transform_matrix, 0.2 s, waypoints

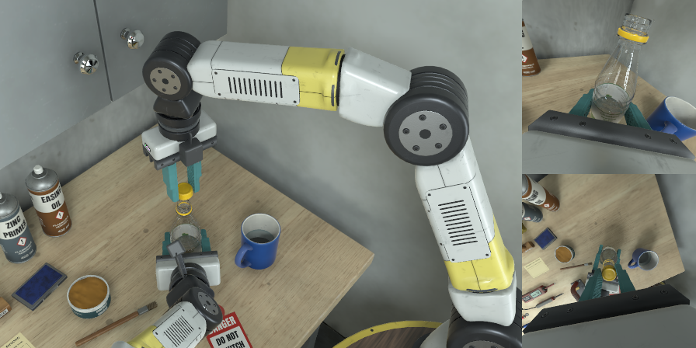R 613 -1 254, 0 0 -100, -26 -97 0, 30. L 627 -12 81, 67 -61 -42, -67 -74 0, 59. Camera 130 440 997, 40 -55 -73, -77 -64 6
right matrix: 0.966 -0.258 -0.003 0.613 -0.258 -0.966 0.000 -0.001 -0.003 0.001 -1.000 0.254; gripper: 0.030
left matrix: 0.313 -0.670 0.673 0.627 -0.284 -0.743 -0.607 -0.012 0.906 -0.001 -0.423 0.081; gripper: 0.059

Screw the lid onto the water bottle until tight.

right matrix: 0.966 -0.258 -0.002 0.614 -0.258 -0.966 0.000 -0.001 -0.002 0.000 -1.000 0.233; gripper: 0.000
left matrix: 0.314 -0.670 0.673 0.627 -0.284 -0.742 -0.607 -0.013 0.906 -0.001 -0.423 0.081; gripper: 0.053
